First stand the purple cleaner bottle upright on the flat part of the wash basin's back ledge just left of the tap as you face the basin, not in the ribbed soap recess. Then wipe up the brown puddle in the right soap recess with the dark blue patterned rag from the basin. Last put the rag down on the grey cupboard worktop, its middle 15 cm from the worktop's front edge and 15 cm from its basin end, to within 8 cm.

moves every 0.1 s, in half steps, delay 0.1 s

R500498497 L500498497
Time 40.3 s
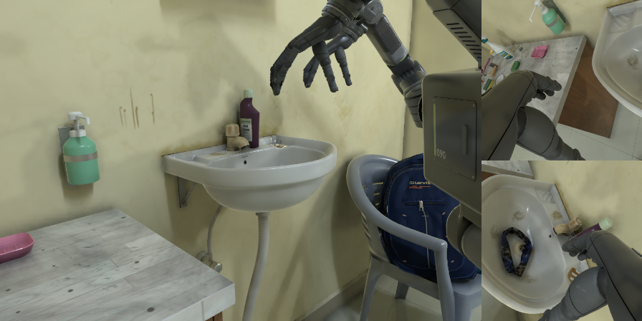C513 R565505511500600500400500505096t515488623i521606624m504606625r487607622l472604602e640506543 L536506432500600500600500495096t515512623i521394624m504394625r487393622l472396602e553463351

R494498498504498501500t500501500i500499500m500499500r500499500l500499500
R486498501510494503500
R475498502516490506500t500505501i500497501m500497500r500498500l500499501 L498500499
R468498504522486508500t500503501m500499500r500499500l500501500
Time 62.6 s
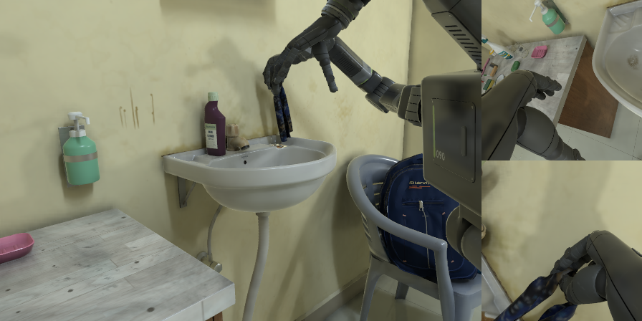C513 R527509552474590536412463529000t509552619i522553625m502560628r487550622l472552609e623518547 L535506432500600500600500495096t515512623i521394624m504394625r487393622l472396602e553464351

R506570515
R506582505e558510494
R506588502e553514493
R504588501
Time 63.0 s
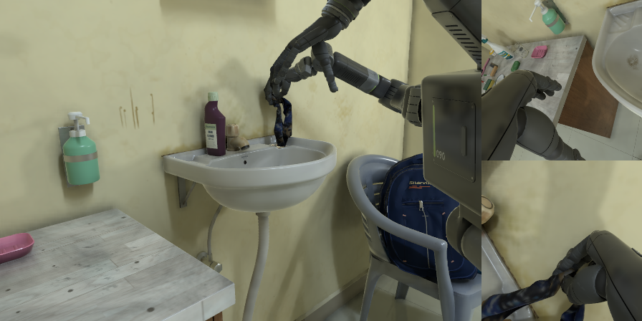C513 R528525555474590536412463529000t507552618i519554625m502561628r487550622l472552609e634520546 L535506432500600500600500495096t515512623i521394624m504394625r487393622l472396602e553463351

R503588500499500502500
R503588500
R503586500
R504578498
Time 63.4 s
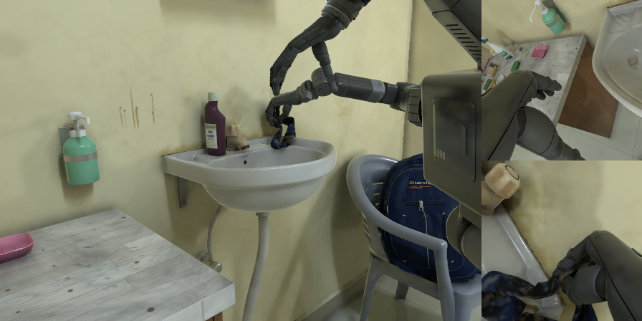C513 R529544555474590536412463529000t507552618i519554625m502561628r487550622l472552609e640520544 L535506432500600500600500495096t515512623i521394624m504394625r487393622l472396602e553463351

R503560497
R501540498
hold
R500502500
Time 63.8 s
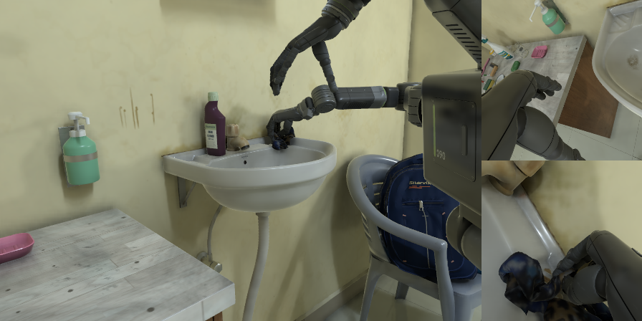C513 R529554555473590535412463529000t507552618i519554625m502561628r487550622l472552609e642520544 L535506432500600500600500495096t515512623i521394624m504394625r487393622l472396602e553463351

hold
hold
hold
hold
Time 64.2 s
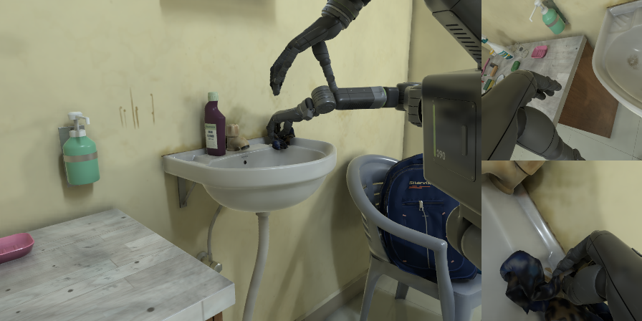C513 R529554555473590535412463529000t507552618i519554625m502561628r487550622l472552609e642519544 L535506432500600500600500495096t515512623i521394624m504394625r487393622l472396602e553463351

hold
R497498497
hold
hold
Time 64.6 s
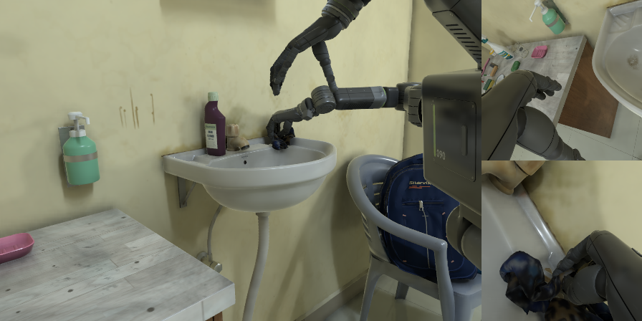C513 R529554555473590535412463529000t507552618i519554625m502561628r487550622l472552609e641520544 L535506432500600500600500495096t515512623i521394624m504394625r487393622l472396602e553463351

hold
hold
R498504499
R498508499
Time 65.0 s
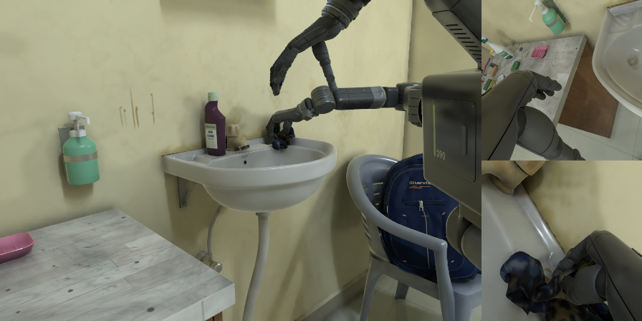C513 R529554555473590536412463529000t507552618i519554625m502561628r487550622l472552609e641519544 L535506432500600500600500495096t515512623i521394624m504394625r487393622l472396602e553463351

R500510497
R500510497
R500510497
R501510498
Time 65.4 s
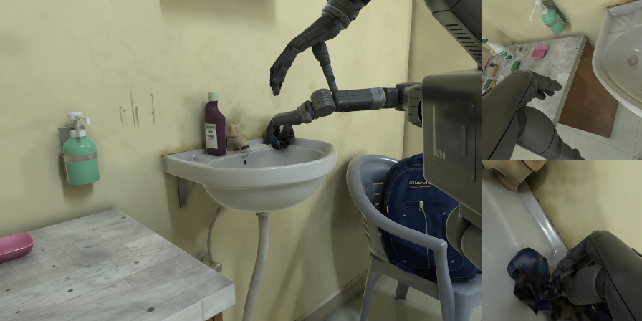C513 R529557555473590535412462529000t507552618i519554625m502561628r487550622l472552609e641519544 L535506432500600500600500495096t515512623i521394624m504394625r487393622l472396602e553463351

R501510498
R500498497
hold
hold
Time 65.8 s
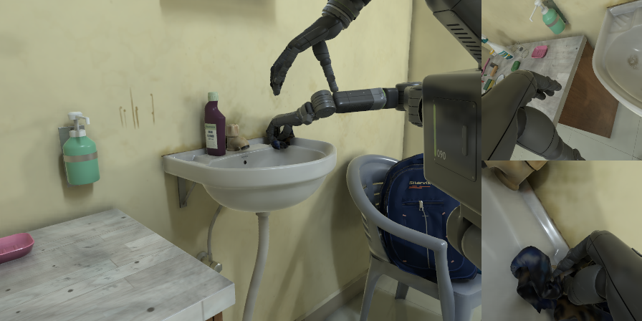C513 R529557555473590535412462529000t507552618i519554625m502561628r487550622l472552609e641519544 L535506432500600500600500495096t515512623i521394624m504394625r487393622l472396602e553463351

R500498500
hold
hold
R506498487
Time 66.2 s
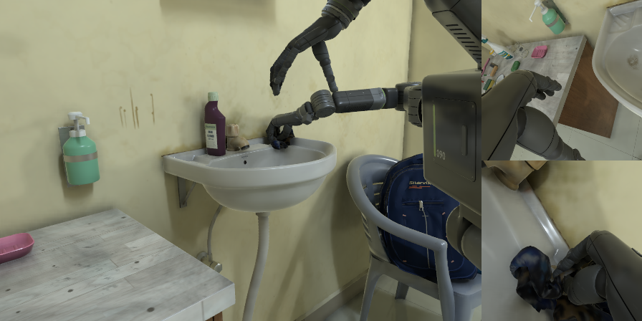C513 R529557555473590535412463529000t507552618i519554625m502561628r487550622l472552609e641519544 L535506432500600500600500495096t515512623i521394624m504394625r487393622l472396602e553463351

R511500475t510513494i501486494m502486493
R514500470t510506499i501490497m502489495
R515502473i500490496
R513504490t509508498i499490496m502488495
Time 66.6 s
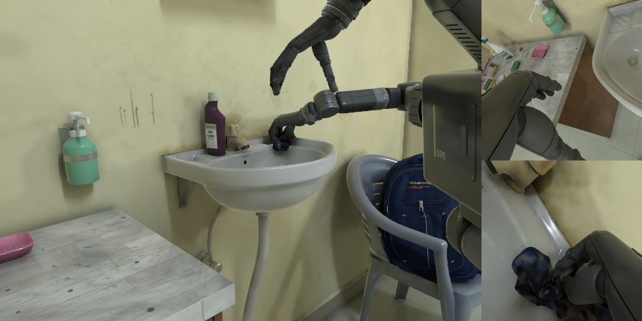C513 R532557551473589536412462529000t508552619i521554625m503561628r487550622l472552609e643519543 L536506432500600500600500495096t515512623i521394624m504394625r487393622l472396602e553463351

R515504510t509509496i499489495m501487494r500499500l500499500
R513504524t509510496i499488495
R510504529t509511495i498487494
R498504530t509512495
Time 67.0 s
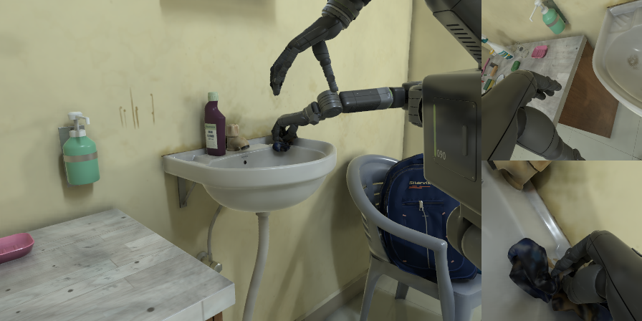C513 R534557554473589535412462528000t508552619i521553625m503561628r487549622l472551609e646519542 L536506432500600500600500495096t515512623i521394624m504394625r487393622l472396602e553463351

R490504531t509513494i499486494m502486493
R484502528t510514493
R482504527t510515493i498485494m502485493
R479506524t509516492
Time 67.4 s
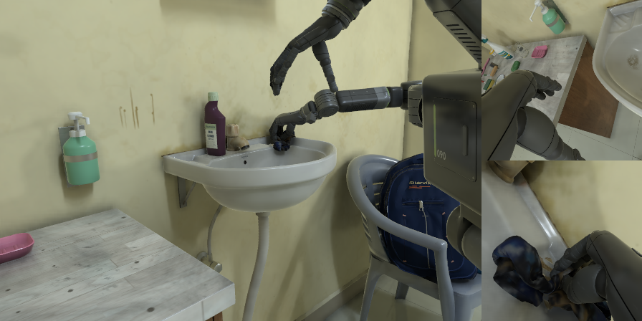C513 R531557559473589536412462528000t509552619i522551624m504562628r487549622l475551609e644518543 L536506432500600500600500495096t515512623i521394624m504394625r487393622l472396602e553463351

R477504518t509517492i497487494
R474504507
R470504496
R464504490t512519491i501485493m502485492
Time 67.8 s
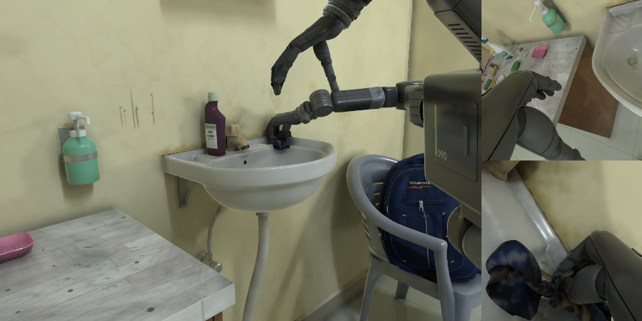C513 R528557560473589536412462529000t506551619i518551625m502561628r487549622l473551609e640519544 L537506432500600500600500495096t515512623i521394624m504394625r487393622l472396602e553463351

R460504485t512520490
R466504482t513521489i501484492m502484492r500499499
R476506479
R493506481t513522488
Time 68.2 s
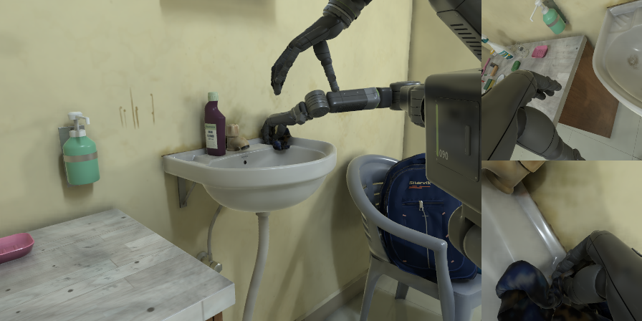C513 R523557556473589536412461529000t506551619i521546622m502561628r487549621l472551609e635519545 L535506432500600500600500495096t515512623i521394624m504394625r487393622l472396602e553464351

R510506482i498490495
R516506493
R517506504
R512506520
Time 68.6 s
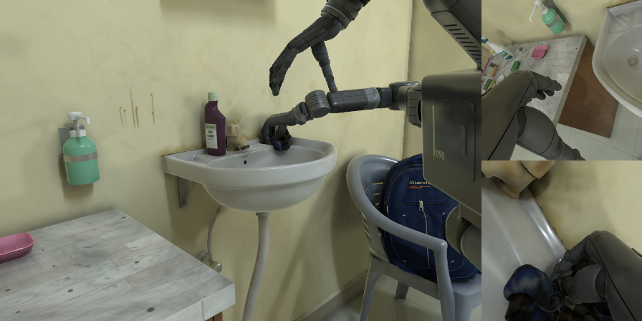C513 R525557555473589536412462528000t507552619i522545622m502561629r487549621l472551609e637519545 L535506432500600500600500495096t515512623i521394624m504394625r487393622l472396602e553463351

R511506530l500499500e511506496
R511506530
R513506524
R518506513
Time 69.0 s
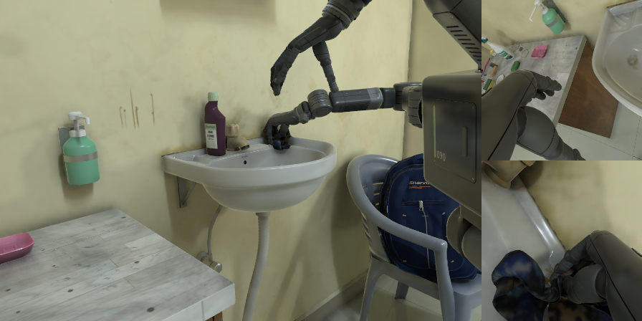C513 R527557559473589535412462528000t507552619i521545622m503561629r487549621l472550609e640519544 L536506432500600500600500495096t515512623i521394624m504394625r487393622l472396602e553464351

R518506500
R513506485t511520489i498491495
R506506471t511517491i498491495m502484492
R501506464t511516492
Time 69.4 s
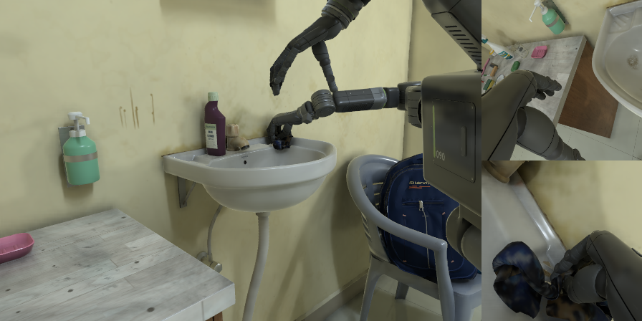C513 R530557558473589536412462529000t507553619i521546623m502562629r487549621l472550609e643519543 L535506432500600500600500495096t515512623i521394624m504394625r487393622l472396602e553464351

R497506463t511517491
R496504465t511518491i499490495m502483492
R497504466t512519490i499489495
R502504470t512520489
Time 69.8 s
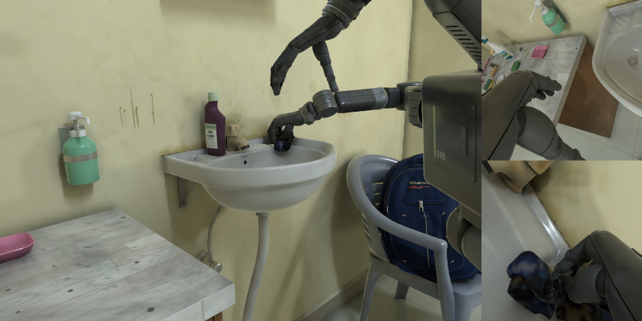C513 R530557551473589536412462529000t507553619i522546623m503562628r487549621l472550609e641519544 L536506432500600500600500495096t515512623i521394624m504394625r487393622l472396602e553464351

R509506476m502482492
R516506493i498489494
R519506511
R519506521
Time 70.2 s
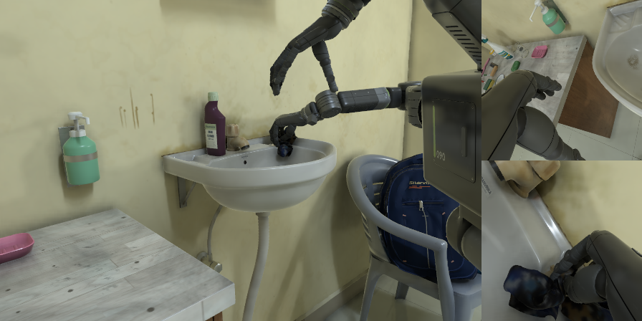C513 R532557550473589536412462528000t508554619i523545622m503562629r487549621l472550609e644519543 L535506431500600500600500495096t515512623i521394624m504394625r487393622l472396602e553464351

R515506528
R508506531i496492496m501482491
R500506531
R488506529i497490495e489506504
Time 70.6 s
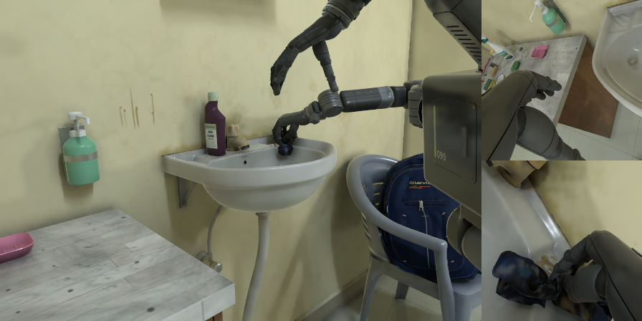C513 R534557555473590535412462528000t505554618i519548623m502562629r487549621l475550609e646518542 L536506432500600500600500495096t515512623i521394624m504394625r487393622l472396602e553464351

R484504528i500487494l498499500
R481504529i499488494
R481506526i498492496
R477506518
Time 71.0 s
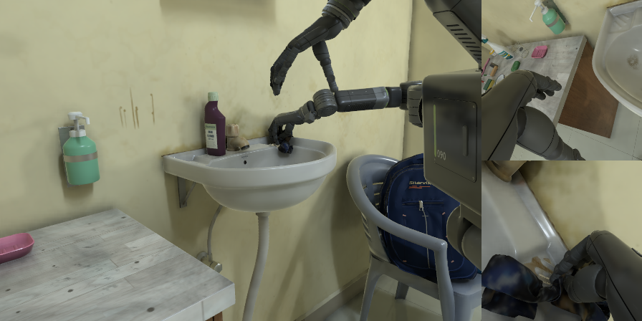C513 R530557560473590536412462528000t506554618i521545622m502562629r487548621l476550609e643519543 L536506432500600500600500495096t515512623i521394624m504394625r487393622l472396602e553464351

R475506508i499491495
R471504497i501489494
R465504492
R459506487
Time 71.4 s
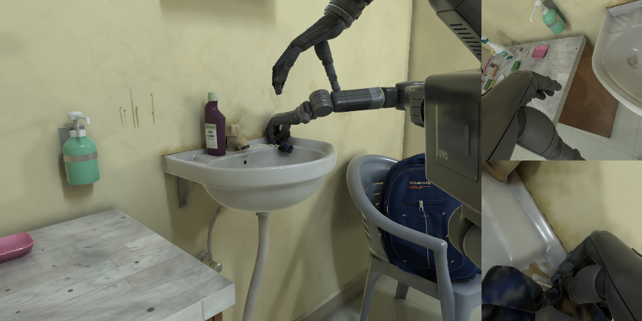C513 R527557559473589536412462529000t505553618i519545622m501561629r487548621l474549609e639519545 L537505432499600500600501495096t515512623i521394624m504394625r487393622l472396602e553464351

R460506485
R469506481
R481506479
R495506478
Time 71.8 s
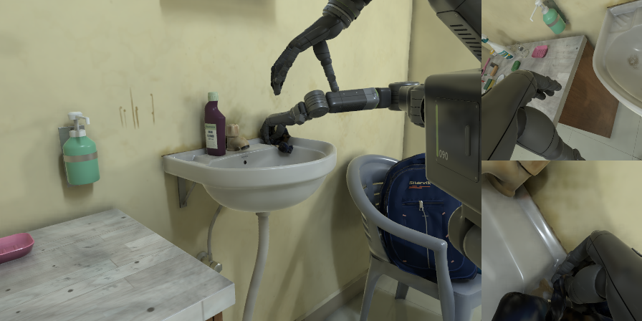C513 R522557555473589536412461529000t505554618i519545622m501562629r487548621l473549609e634519546 L535506432500600500600500495096t515512623i521394624m504394625r487393622l472396602e553464351

R509504476
R520504473
R526504472
R525504477 L501498496
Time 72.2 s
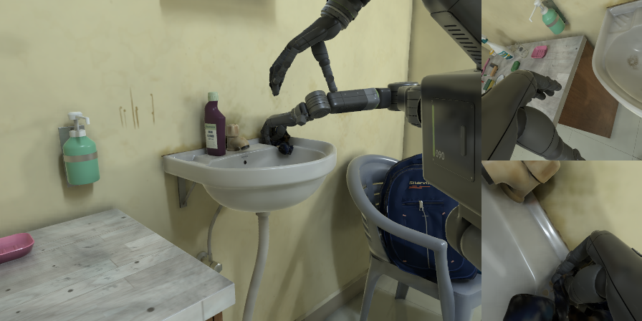C513 R525557550473589536412462529000t505554618i519545622m501562629r487548621l473549609e637519545 L535506432500600500600500495096t515512623i521394624m504394625r487393622l472396602e553464351

R524504481
R513504488
R504504493
hold
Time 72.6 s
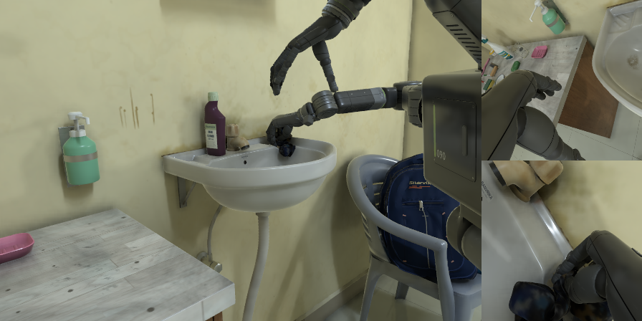C513 R528557548473589536412462529000t505554618i519545622m501562629r487548621l473549609e639519544 L535506432500600500600500495096t515512623i521394624m504394625r487393622l472396602e553464351

hold
hold
R500484494 L501500474
R501460493 L503498450
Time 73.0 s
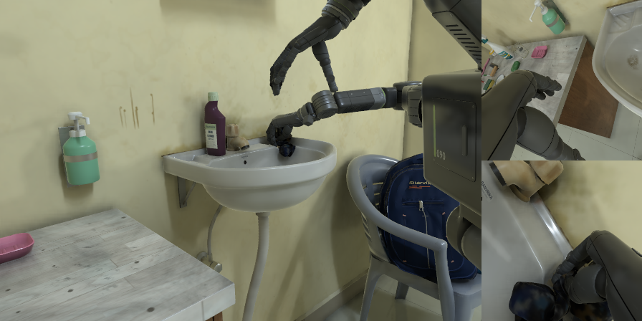C513 R529556548474590535412463529000t505554618i519545622m502562629r487548621l473549609e639519544 L536506430500600500600500495096t515512623i521394624m504394625r487393622l472396602e553464350

R501428490t513517492i501492496m503483492e497506500 L504498420
R503412487t512509497i501496498m503485493l499500500e493510502 L506498400
R501400480498498499500t511502500i500500501m502487494 L506500387
R502398473497498497500t510502500i499501501 L506498385
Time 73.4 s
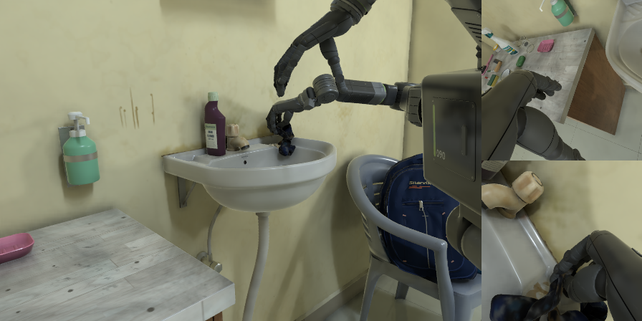C513 R529540546473590535412463529000t506554618i521545622m503562629r487548621l473549609e637520545 L537506411500600500600500495096t515512623i521394624m504394625r487393622l472396602e554466331

R499404457493496496500 L506500385e529528394
R499412442488494493500 L506498385e539532394
R498424425484492491500 L506498385
R497434417482490490500t510505499i500499499 L506500385
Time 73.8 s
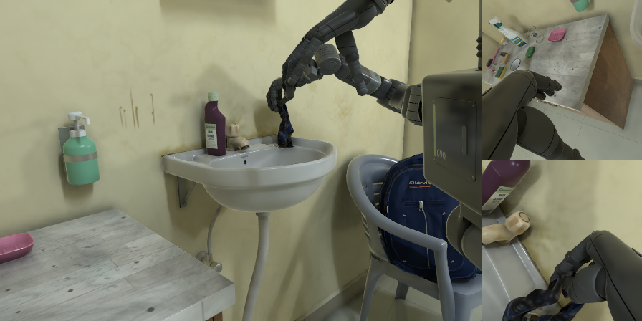C513 R529522534476593526409469528000t506553618i521544622m503562629r487548621l473549609e626519547 L538506388500600500600500495096t515512623i521394624m504394625r487393622l472396602e562474308

R497440414481490489500t511508498i499498499m502486494 L506500385
R497444414481490489500t510506499 L506500385
R497450419481490492500t510503500i499500500m501487494 L507498383
R498458431484492491500 L507498386e572562427
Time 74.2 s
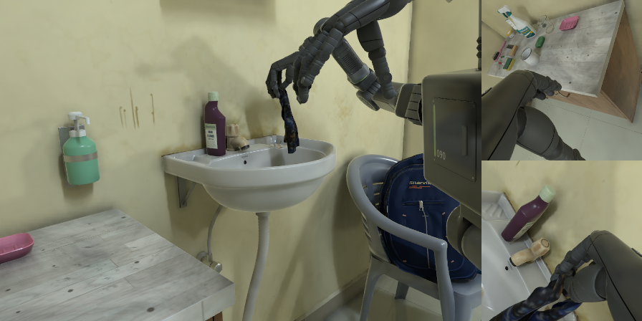C513 R529510516481598511405479524000t506554618i520545623m503563629r487548621l473549609e609514547 L540506364500600500600500495096t515512623i521394624m504394625r487393622l472396602e574487289

R497468448487494494500r500499500 L507498396
R498476462491496495500 L505500407
R500488482 L502500429
R500494494498498499500 L503498450
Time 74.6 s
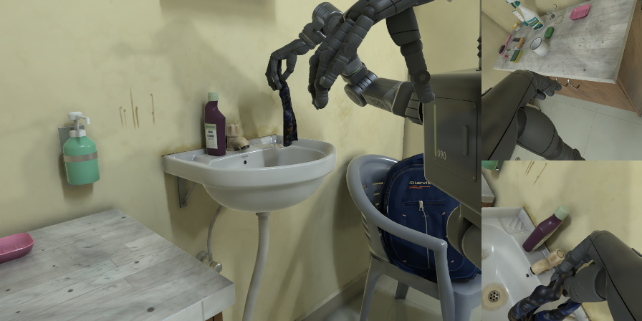C513 R529505507485599504404484523000t505554618i520545623m502562629r487548621l473549609e601511545 L541506344500600500600500495096t515512623i521394624m504394625r487393622l472396602e587499279

L502498476
hold
hold
hold
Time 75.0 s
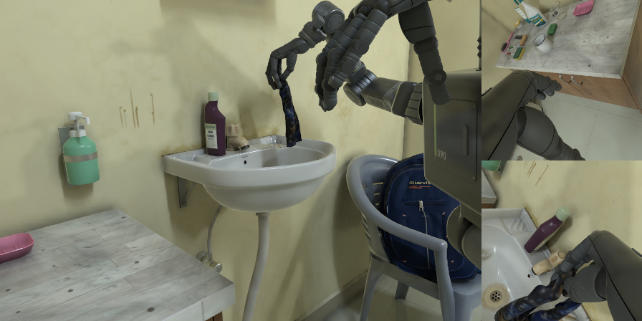C513 R529505507485599504404484522000t505554618i520545623m502562629r487548621l473549609e601511545 L542506341500600500600500495096t515512623i521394624m504394625r487393622l472396602e589501278

hold
hold
R500500500
R500502500
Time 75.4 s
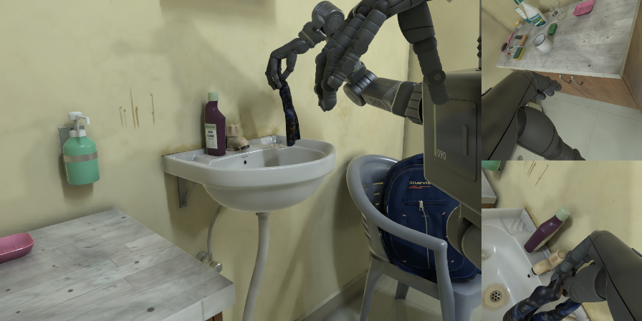C513 R529505507485599504404484522000t505554618i520545623m502562629r487548621l473549609e601511545 L542506341500600500600500495096t515512623i521394624m504394625r487393622l472396602e589501278

hold
hold
hold
hold
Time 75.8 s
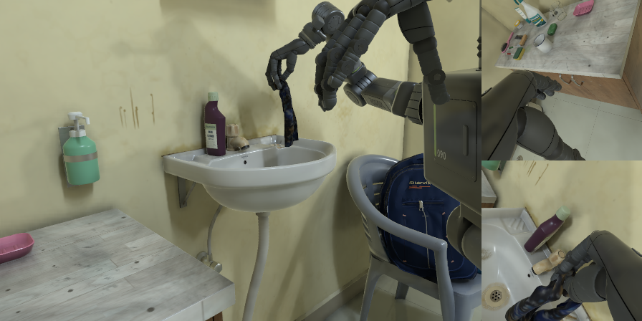C513 R529506507485599504404484522000t505554618i520545623m502562629r487548621l473549609e601511545 L542506341500600500600500495096t515512623i521394624m504394625r487393622l472396602e589501278

hold
hold
hold
hold
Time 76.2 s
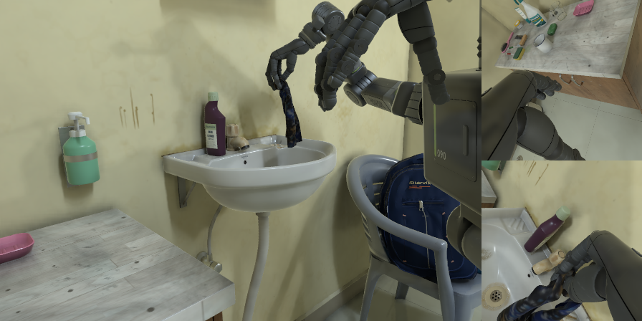C513 R529506507485599504404484522000t505554618i520545623m502562629r487548621l473549609e601511545 L542506341500600500600500495096t515512623i521394624m504394625r487393622l472396602e589501278

hold
hold
hold
hold
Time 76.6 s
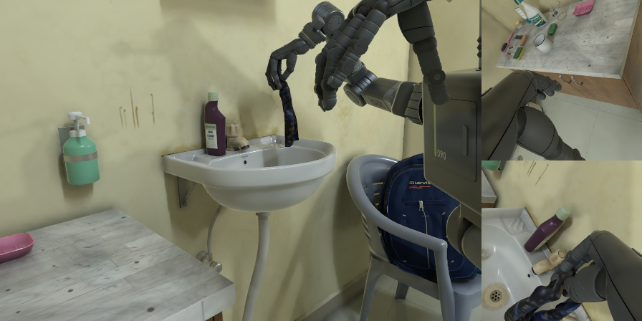C513 R529506507485599504404484522000t505554618i520545623m502562629r487548621l473549609e601511545 L542506341500600500600500495096t515512623i521394624m504394625r487393622l472396602e589501278

hold
hold
hold
hold
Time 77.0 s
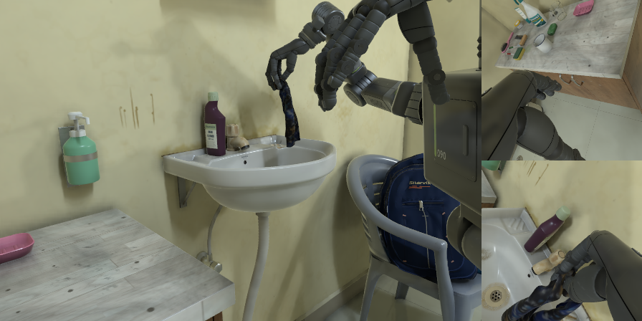C513 R529506507485599504404484522000t505554618i520545623m502562629r487548621l473549609e601511545 L542506341500600500600500495096t515512623i521394624m504394625r487393622l472396602e589501278

hold
hold
hold
hold
